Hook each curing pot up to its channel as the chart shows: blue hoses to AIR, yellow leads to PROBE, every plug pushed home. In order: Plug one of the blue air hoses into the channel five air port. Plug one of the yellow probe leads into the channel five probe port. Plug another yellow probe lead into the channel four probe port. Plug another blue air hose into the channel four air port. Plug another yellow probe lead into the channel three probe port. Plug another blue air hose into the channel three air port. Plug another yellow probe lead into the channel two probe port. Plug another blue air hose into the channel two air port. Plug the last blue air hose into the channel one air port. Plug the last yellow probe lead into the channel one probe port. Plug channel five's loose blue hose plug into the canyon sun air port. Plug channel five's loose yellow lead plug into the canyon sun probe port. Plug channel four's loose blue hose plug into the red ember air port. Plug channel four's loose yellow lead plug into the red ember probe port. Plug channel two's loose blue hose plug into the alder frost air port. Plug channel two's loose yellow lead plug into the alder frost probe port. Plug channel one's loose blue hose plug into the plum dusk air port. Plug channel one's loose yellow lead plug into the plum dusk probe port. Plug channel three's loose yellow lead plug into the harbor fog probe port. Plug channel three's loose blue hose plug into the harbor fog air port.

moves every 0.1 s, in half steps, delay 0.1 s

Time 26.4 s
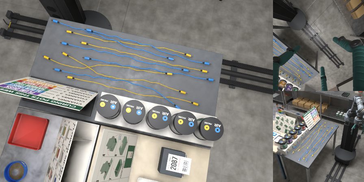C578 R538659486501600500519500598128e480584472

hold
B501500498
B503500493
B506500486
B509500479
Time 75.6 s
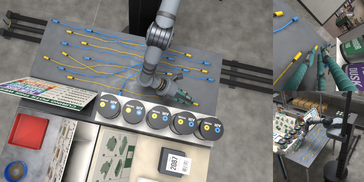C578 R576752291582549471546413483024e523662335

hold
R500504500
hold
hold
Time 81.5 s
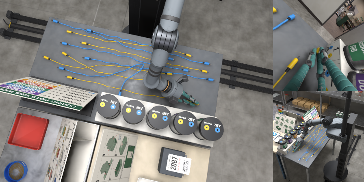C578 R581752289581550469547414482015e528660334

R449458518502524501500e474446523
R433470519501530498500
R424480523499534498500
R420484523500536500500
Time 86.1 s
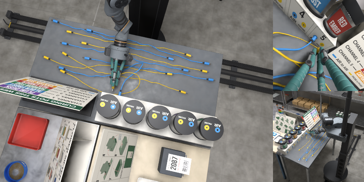C578 R474750313483551415491414450015e484654374

R485504473
R488504478
R493502488
R498500493
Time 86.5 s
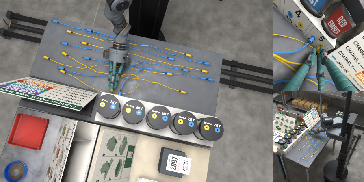C578 R472751309482550415490413451015e485655371

R498500493499500502500
R499500491
R500500492
R499498491
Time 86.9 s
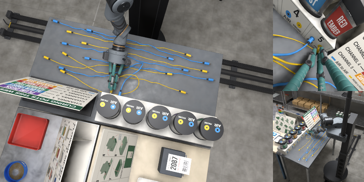C578 R472751307482550415491413451015e485655370

hold
R498500493
hold
hold
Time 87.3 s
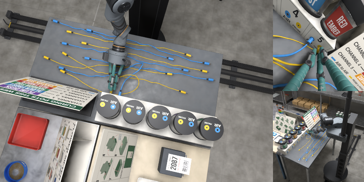C578 R471751307482550415490413451015e485655369

hold
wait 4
R500498494
R498498485
R496498478
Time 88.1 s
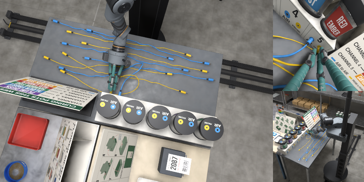C578 R471751306482550415490413451015e486655369

R494498477
R496498478
R497498482
hold
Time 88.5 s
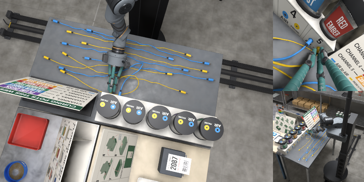C578 R471751305482551416490414450015e486654367

R497498482
R496498480
hold
R496498478
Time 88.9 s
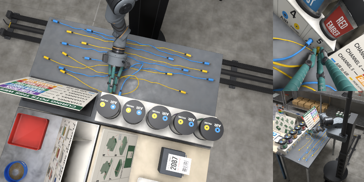C578 R471751305482551416489414450015e486654367

hold
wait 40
R498498487
R497500495495498503512
R499500498
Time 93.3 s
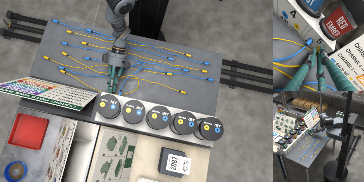C578 R471751305482551416490414450015e486655367

R499500502498500501513
R503496509
R504488514
R506476523
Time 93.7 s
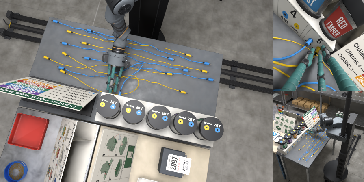C578 R471750305481549415491413451030e486654369

R508466534500498500500
R517458539500494500500
R529456536500490500495
R541466523498482499500
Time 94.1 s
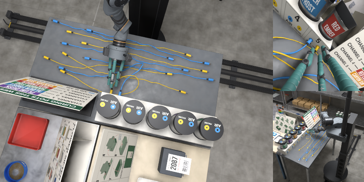C578 R474742313483550415492413451030e482646374

R553478510499474498500
R563490500501468498500
R567496493500464500500e500494500
R570500490500462500500e506500494
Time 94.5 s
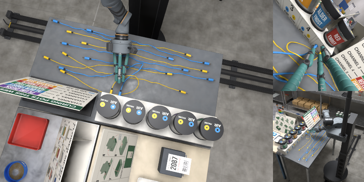C578 R486738315500550413501413450025e481643376

R571500493501462498500
R571500493501462498500
R567500491500462500500
R568500490500462500500
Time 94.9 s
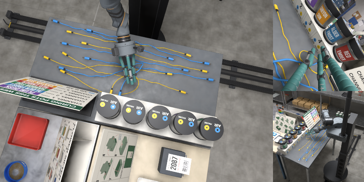C578 R501738313524550417515413452025e481643372

R569500492500464500500
R571500493500464500500
R573502493500462500500
R573506493500462500500
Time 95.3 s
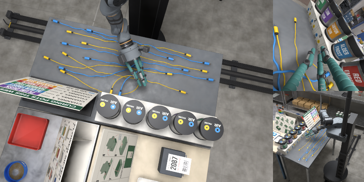C578 R517738311546550427527413458025e484643364

R575508494501464498500e536510459
R577508494501464498500
R579506495500464500500
R575508494500464500500
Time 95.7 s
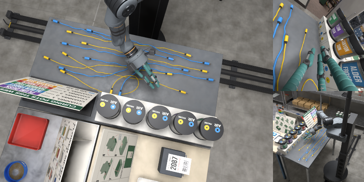C578 R533740309565550442537413467025e491645354

R573510493500464500500
R573510493500466500500
R571512495500468500500
R562522496500474500500
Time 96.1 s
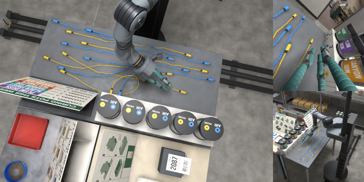C578 R549742308578550462545413478025e500648343

R550532494500480500500
R535538494500488500500e537546497
R520540496
R511532499
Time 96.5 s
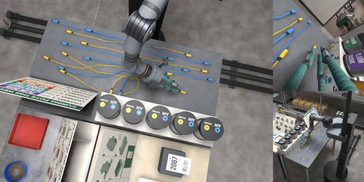C578 R559749306582550473547413484025e507657340

R505522497
R501510496
hold
hold
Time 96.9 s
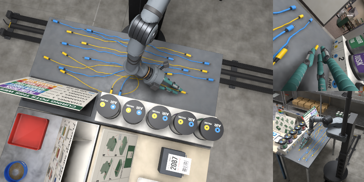C578 R560753306582550472547413484025e508660341

hold
hold
R504502499
R509502499
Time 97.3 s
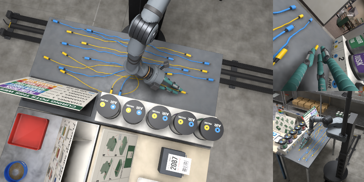C578 R560753306582550472547413484025e508660341

R511504499
R511504499
R511502499
R511502499
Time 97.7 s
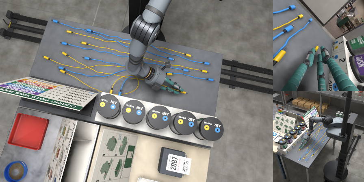C578 R563754306582550472547413484025e510660340

R511502499
R513504500
R511504499
R508506500
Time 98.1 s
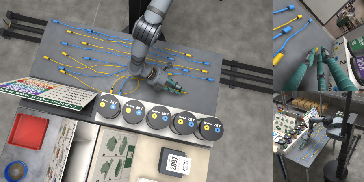C578 R565754306582550472547413484025e512661340

R504508499
R502508499
R501508498
R501510498
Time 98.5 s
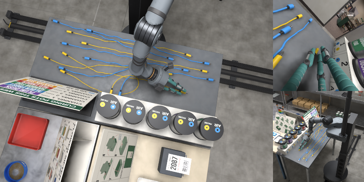C578 R566756305582550472547413484025e513663340

R502510499
R502510499
R502508499
R502510501
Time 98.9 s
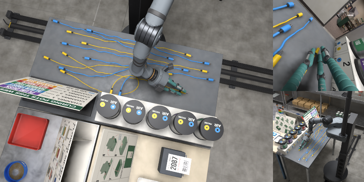C578 R566758305582550472547413484025e513665340

R500500500
hold
hold
hold
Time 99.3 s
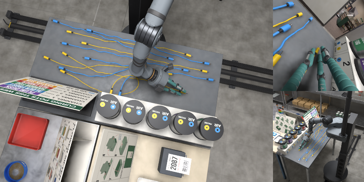C578 R566758305582550472547413484025e513664340

hold
hold
R499504502
R499506502500500500476
R501508502
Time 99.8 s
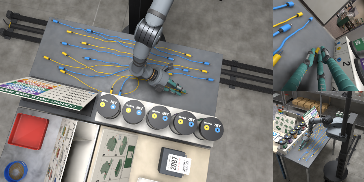C578 R566758305582550472547413484024e513665340

R501510502
R502508501
hold
hold
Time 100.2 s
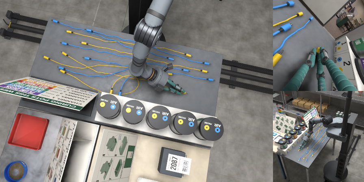C578 R566758305582549471547413485016e513665340

hold
hold
hold
hold
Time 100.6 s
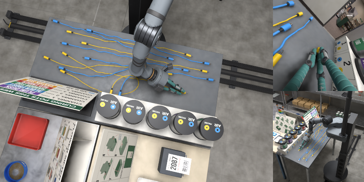C578 R566758305582549471547413484015e513665340

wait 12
R502494501
R502480501501502502500
R496460499501504502500
R489448501502510501500
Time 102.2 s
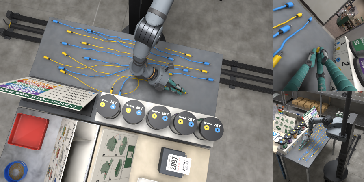C578 R566754305581551470548414483015e513659340

R476450503501518498500
R467460505501526498500
R458470506501532498500
R455478509500536500500
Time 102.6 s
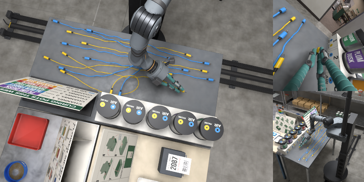C578 R559745306574551456544414473015e508649344

R453484509498536499500
R451484508498538499500
R450484508500538500500
R451484508500538500500
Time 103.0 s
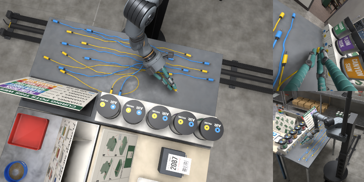C578 R549741308558551436535414463015e503645352

R451486508500538500500
R450484508500538500500e507490544
R447488509500538500500
R445492508500540500500
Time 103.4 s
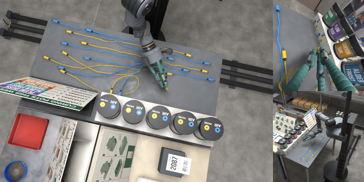C578 R538738310538551423523414454015e503642360

R438500504500540500500
R431506500498538499500
R429510499498538501500
R427510500499538502500
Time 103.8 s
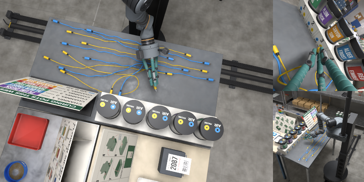C578 R523739311514550415509414450015e502645364

R427510500499538502500
R429512499500538500500e520512502
R437520493500534500500
R445526489499528502500
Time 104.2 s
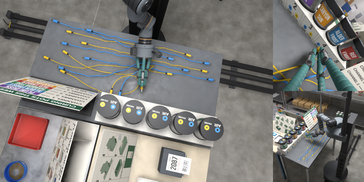C578 R508742311491550414495414450015e504648364

R461534484499520502500
R475538478502512501500
R489532480
R497520489
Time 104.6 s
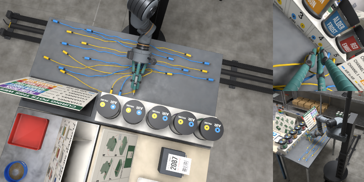C578 R502749307483550415491414450015e508654361

R499510496500500500500
hold
hold
hold
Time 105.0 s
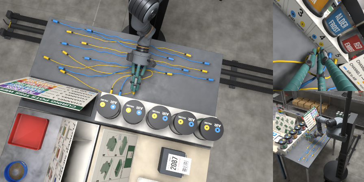C578 R502750306482550415491414450015e508655361

hold
hold
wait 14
R497502489
R495504482498502499500
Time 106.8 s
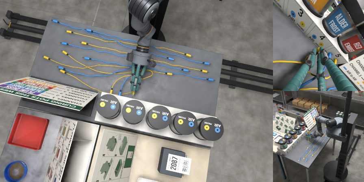C578 R502750306483550415491414450015e508655361

R495504482
R497502489
R498500493
R500500494
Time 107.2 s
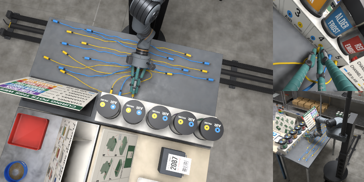C578 R501751302482550415490413451015e509656359

R499500491
R498500493
R498500493
R499500491
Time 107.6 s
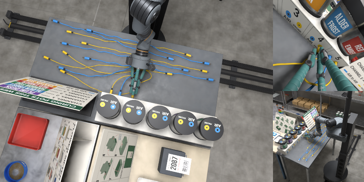C578 R501751301482550415490413451015e510656359

hold
hold
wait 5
R496498486
R494498477
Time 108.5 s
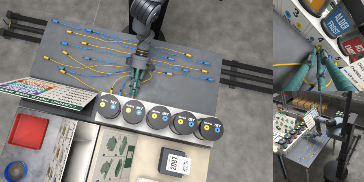C578 R501751301482550415490413451015e510655358

R495496475
R494496477
R494496477
R494496479
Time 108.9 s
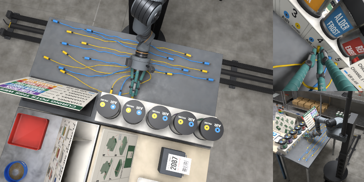C578 R500751299482551416489414450015e510654357

R495496482
R494496479
hold
R492496477
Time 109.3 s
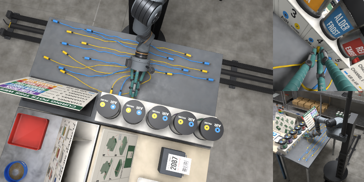C578 R500751299482552416489414450015e510654356

hold
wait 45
R496496486
R498498493495498503512
R499498498
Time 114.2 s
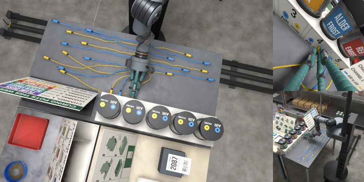C578 R500751299482551416489414450015e510654357

R498498499497500503514
R500498508
R504490514
R507476525
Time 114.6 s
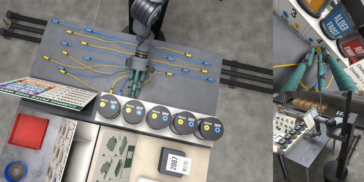C578 R500749300481550415491413451030e510654358

R508466534498498499500
R515458540498496499500
R528458540500490500497
R543466532500482500500
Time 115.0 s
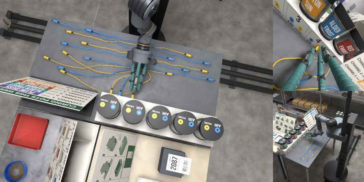C578 R504741308485550415492413451029e507647361

R551478524500474500500
R562488515498468499500
R568496510499464498500
R572500510501462498500
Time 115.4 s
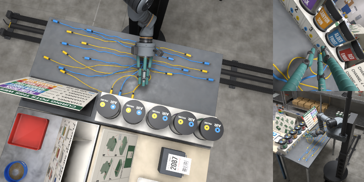C578 R517738312503550413503413451027e502645365

R572500510500460500500
R572500510500460500500e495494503
R572500510501462498500e504492499
R572500510501462498500
